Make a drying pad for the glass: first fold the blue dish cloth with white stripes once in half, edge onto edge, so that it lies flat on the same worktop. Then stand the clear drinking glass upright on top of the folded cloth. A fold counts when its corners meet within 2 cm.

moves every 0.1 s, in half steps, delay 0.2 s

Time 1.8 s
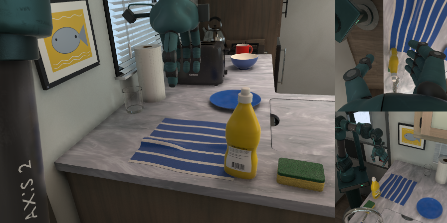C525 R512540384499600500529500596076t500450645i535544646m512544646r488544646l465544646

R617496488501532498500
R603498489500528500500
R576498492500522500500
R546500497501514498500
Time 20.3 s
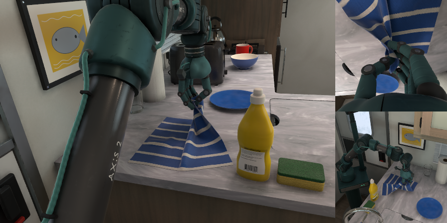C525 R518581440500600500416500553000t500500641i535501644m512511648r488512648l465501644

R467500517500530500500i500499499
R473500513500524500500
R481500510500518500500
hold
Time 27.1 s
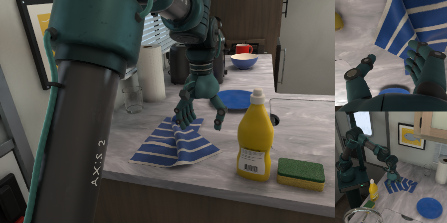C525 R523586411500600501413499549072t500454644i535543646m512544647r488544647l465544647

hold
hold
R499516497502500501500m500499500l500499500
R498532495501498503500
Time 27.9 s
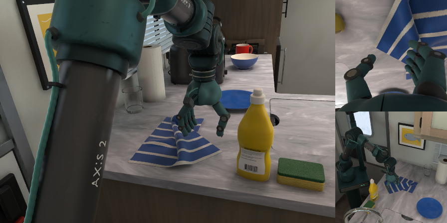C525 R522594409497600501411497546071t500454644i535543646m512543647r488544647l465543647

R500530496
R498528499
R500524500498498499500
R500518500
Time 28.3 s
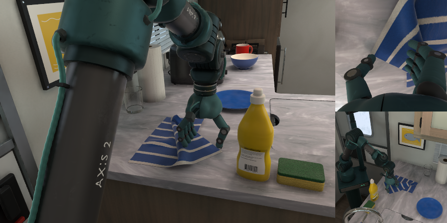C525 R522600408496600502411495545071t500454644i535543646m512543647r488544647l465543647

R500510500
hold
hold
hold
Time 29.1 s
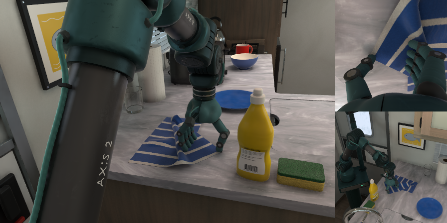C525 R522602408497600501411497545071t500454644i535543646m512543647r488544647l465543647

R494508504502500505500t500525496i500490499m500491499r500491499l500491499
R492508503t500524496i500490499m500491499r500491499l500491499
R492508503t500521496i500490499m500490499r500490499l500490499
R492506503502500505500t500515497i500490499m500490499r500490499l500490499
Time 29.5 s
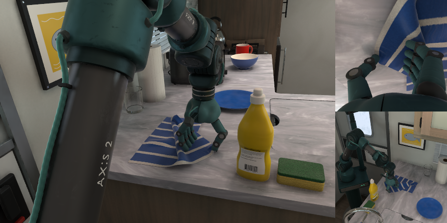C525 R521602409496600502411496545047t500470642i535534646m512535646r488536646l465535646

R492504503t500508500i500492500m500491500r500491500l500492500
R495502502t500502501l500494500
R495502502t500499502i500497500
R495502502501500503500t500496502i500499500m500499500l500499500
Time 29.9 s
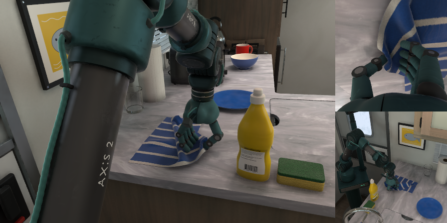C525 R520603409494600503411493545025t500483640i535525645m512525646r488526646l465526646

R495502502t500493503i500500501m500500501r500500501l500500501
R494504504501500503500t500491504
R492504503501500503500t500495503i500501501
R492506503i500498500m500497500r500497500l500497500
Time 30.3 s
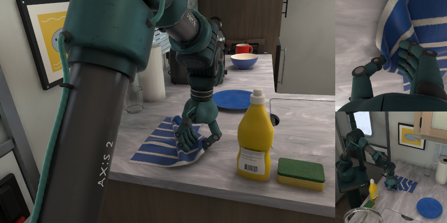C525 R518602410493600504411492545027t500479642i535525646m512525647r488525646l465525647

R495506502500500504500t500503500
R492508503502500505500t500512497i500495499m500494499r500494499l500494499
R494508504502500505500t500519493i500493498m500492498r500493498l500492498
R492506503502500505500i500493498m500493498r500493498l500493498
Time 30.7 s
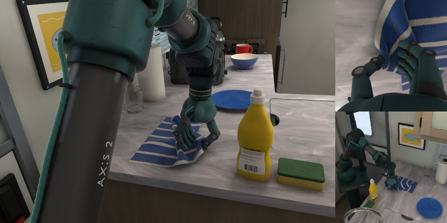C525 R517602411491600505411490545019t500483641i535522646m512520646r488521646l465521646

R495504502502500505500t500512496i500493499m500494499r500494499l500494499
R495500502504500506500t500508498i500494499m500495499r500495499l500495499
R495500502504500506500t500506499i500495500m500495499r500495499l500495499
R497500501502500505500i500496500m500496500r500496500
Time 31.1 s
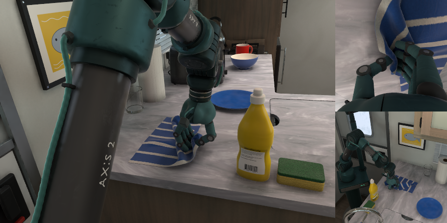C525 R516603411488599506412486545000t500497637i535514644m512513644r488514644l465513644

Rt500504500i500496500m500496500r500496500l500496500
R500500500t500502500
Rt500503500i500497500m500496499r500496499l500497500
Rt500505499i500497500m500495499r500495499l500497500
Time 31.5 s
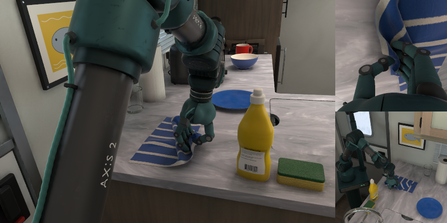C525 R516603411486599507412485545000t500498638i535510644m512511645r488511645l465509644

Rt500506498m500494499r500495499
R500498500t500506498i500497500r500494499l500497500
R500496500t500507497m500493498r500493498l500497499
R500492500497500492500i500497500
R497490501493500484500t500508496i500498499m500492497l500498499
R495490502489500478500r500492498l500498500
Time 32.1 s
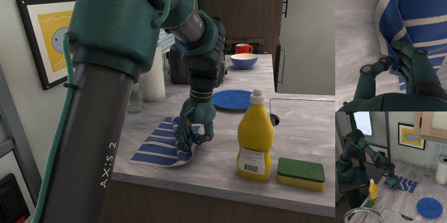C525 R516602411486599507412485545000t500499639i535506644m512511646r488511646l465505644

R497490503488498480500
R493482502493492486500t500508496i500499500
R487472499498486495500m500491497r500492497
R481462499501478498500t500509496l500499500
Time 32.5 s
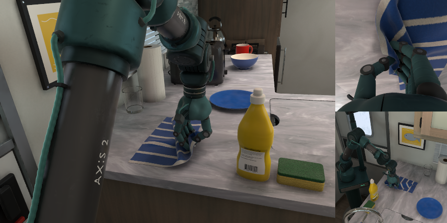C525 R515600412499600500410499544000t500499639i535504643m512511646r488511646l465504644

R477458499500472500500
R473462498500468500500i500499500
R472472495500468500500t500509495m500490497r500491497l500499500
R472478495500468500500
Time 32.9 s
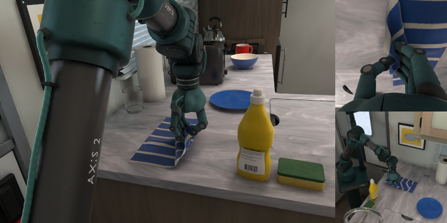C525 R512593411500600500405500530000t500499639i535504643m512511647r488511646l465503644

R472482495500470500500i500499500
R472484495498470499500t500510495m500490496l500499500
R473486493500470500500
R478488496500474500500i500499500
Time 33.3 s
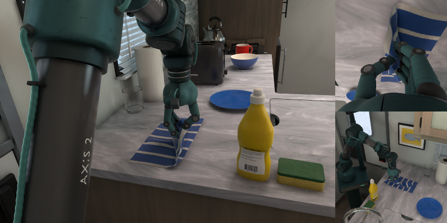C525 R506589410500600500400500509000t500499640i535503644m512511647r488511647l465502644

R484492496499480502500m500489496r500490496
R492496499l500499500
R496498500
Ri500499500
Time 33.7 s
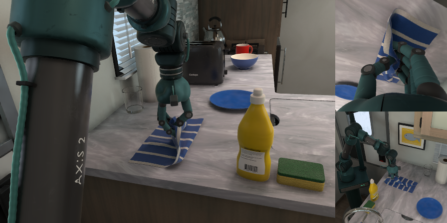C525 R502587409500600500400500493000t500500640i535502644m512511647r488511647l465501644

R500500500
Rt500510494r500489496
R498500499500496500500
R492504499500488500500
R484506498501480498500
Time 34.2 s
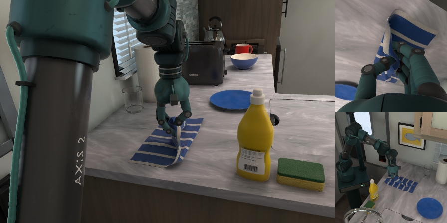C525 R502587410500600500400500493000t500500640i535501644m512511647r488511647l465501644

R479508498500472500500
R475508499500468500500
R475510499500468500500
R473510498500468500500
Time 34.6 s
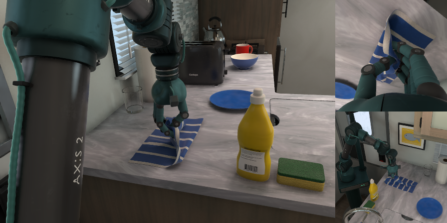C525 R499588409500600500402500478000t500500640i535501644m512511647r488511647l465501644

R475510499500468500500
R473512498500468500500
R467516497500470500500
R461522495500476500500
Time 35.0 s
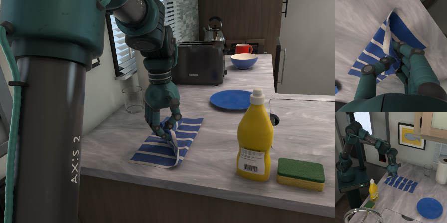C525 R493590409500600500410500455000t500500640i535501644m512511647r488510647l465501644

R457528496
R463532496500496500500
R475532499
R487526499
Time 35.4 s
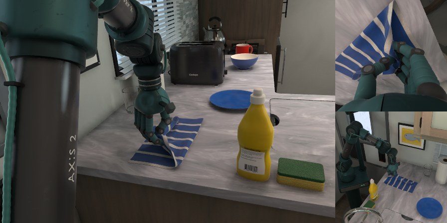C525 R486594408500600500416500446000t500500640i535501644m512511647r488510647l465501644

hold
hold
hold
hold
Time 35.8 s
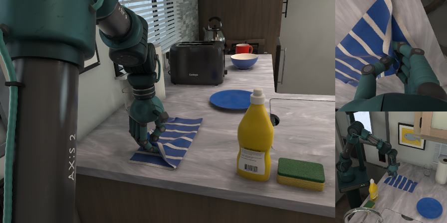C525 R484599408500600500416500446000t500500640i535501644m512511647r488510647l465501644

hold
Rt500510495r500490496
Rt500499499i500509502m500498498r500499498l500509502
R500502500t500477504i500523503m500513500r500514500l500523503
Rt500468505i500528503m500524500r500525500l500528503
Rt500462504i500528501m500523500l500529501
Ri500519500m500516500r500517500
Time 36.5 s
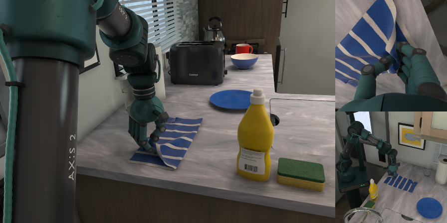C525 R484599408500600500416500446015t500488643i535519647m512521647r488521647l465519647

Rt500482500m500509499
hold
hold
hold
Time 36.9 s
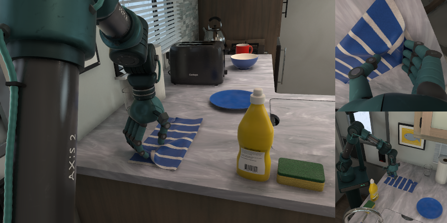C525 R484599408500600500416500446056t500463645i535537647m512536647r488537647l465537647

hold
R498500499
hold
R496500499
hold
R499502497
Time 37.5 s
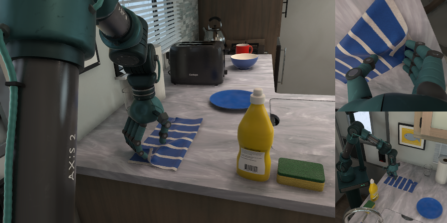C525 R483599408500600500416500446060t500460644i535538647m512538647r488538647l465538646

R499502497
hold
R498500499
R498502499
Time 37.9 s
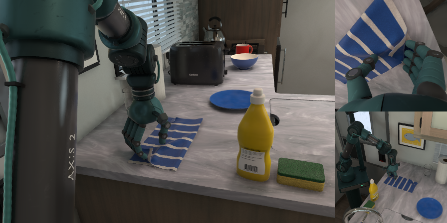C525 R483599407500600500416500446060t500460644i535538647m512538647r488538647l465538646

R496502499
hold
hold
R498500499
hold
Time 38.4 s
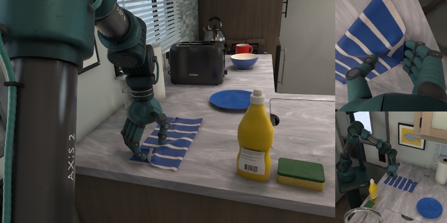C525 R482599407500600500416500446060t500460644i535538647m512538647r488538647l465538646

R498502499
hold
hold
hold
R495502496499500504500
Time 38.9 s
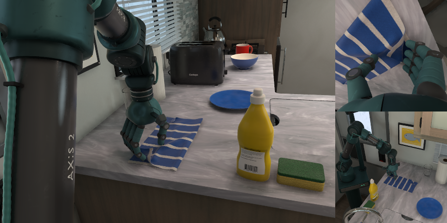C525 R482599407500600500416500446060t500460644i535538647m512538647r488538647l465538646

R490504492497500507500
R487506489494500510500
R483506489494498510500
R475506486495498507500
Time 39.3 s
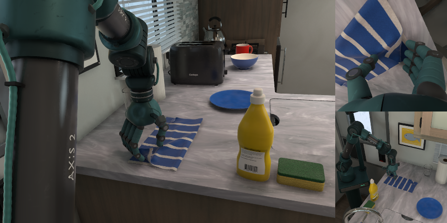C525 R480600406495600497416495446060t500460644i535538647m512538647r488538647l465538646

R469504481499500504500
R464500477
R463500474
R461500474
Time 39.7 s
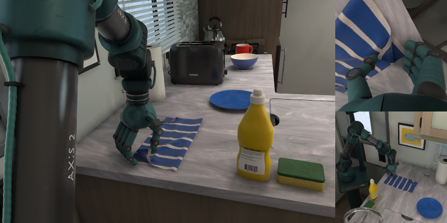C525 R475601402493600496416492446060t500460644i535538647m512538647r488538647l465538646

R462500476
R461500478
R464500477
R464500477
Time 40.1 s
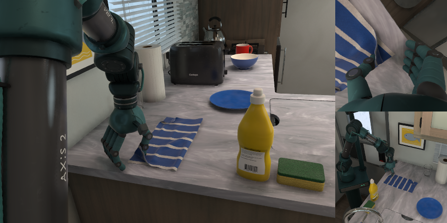C525 R467601397493600496416492446060t500460644i535538647m512538647r488538647l465538646

R468500479
R477504487
R490506494
hold
